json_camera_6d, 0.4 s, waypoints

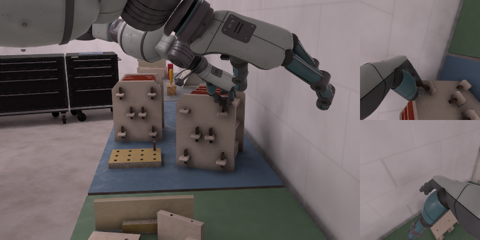R 159 -51 592, 45 54 71, 77 16 -61, 119, tips 21 -14 152, 34 129 154, 9 130 155. L 161 -64 1324, 20 60 77, -95 -6 29, 0, tips 21 -45 152, 25 -68 155, 9 -56 79. Base. Camera 565, -1 -96 -26
{"right": {"position": [0.159, -0.051, 0.592], "rotation": [0.449, -0.823, 0.348, 0.772, 0.162, -0.614], "gripper": 0.119, "thumb": [0.021, -0.014, 0.152], "index": [0.034, 0.129, 0.154], "middle": [0.009, 0.130, 0.155]}, "left": {"position": [0.161, -0.064, 1.324], "rotation": [-0.219, 0.799, -0.560, -0.954, -0.056, 0.294], "gripper": 0.000, "thumb": [0.021, -0.045, 0.152], "index": [0.025, -0.068, 0.155], "middle": [0.009, -0.056, 0.079]}, "base": [0.000, 0.000, 0.000]}

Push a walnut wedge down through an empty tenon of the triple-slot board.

{"right": {"position": [0.160, -0.051, 0.592], "rotation": [0.450, -0.823, 0.348, 0.772, 0.162, -0.614], "gripper": 0.119, "thumb": [0.021, -0.014, 0.152], "index": [0.034, 0.130, 0.154], "middle": [0.009, 0.130, 0.155]}, "left": {"position": [0.159, -0.063, 1.327], "rotation": [-0.176, 0.800, -0.574, -0.950, 0.013, 0.311], "gripper": 0.000, "thumb": [0.025, -0.060, 0.147], "index": [0.027, -0.052, 0.149], "middle": [0.009, -0.056, 0.079]}, "base": [0.000, 0.000, 0.000]}
